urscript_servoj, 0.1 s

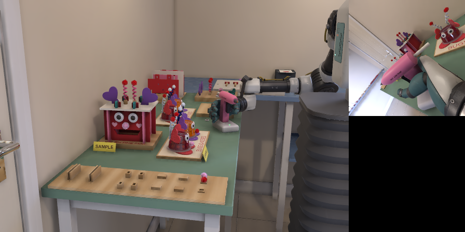R joints -6 46 98 135 -53 -5, 401 -210 82, -11 99 -7, 99 11 3, 60, tips 16 6 124, 22 80 126, 4 81 126, -13 80 122, -31 85 111. Torso joints 360. Base. Camera 344 1145 434, 17 -95 -27, -98 -18 0
servoj([-0.0997, 0.8081, 1.7142, 2.3479, -0.9328, -0.0800])
rq_move(96)
set_thumb([0.016, 0.006, 0.124])
set_index([0.022, 0.080, 0.126])
set_middle([0.004, 0.081, 0.126])
set_ring([-0.013, 0.080, 0.122])
set_little([-0.031, 0.085, 0.111])
set_torso([0.360])
set_base([0.000, 0.000, 0.0000])

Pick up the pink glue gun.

rq_move(116)
set_index([0.023, 0.072, 0.127])
set_middle([0.003, 0.072, 0.128])
set_ring([-0.013, 0.063, 0.118])
set_little([-0.031, 0.068, 0.113])
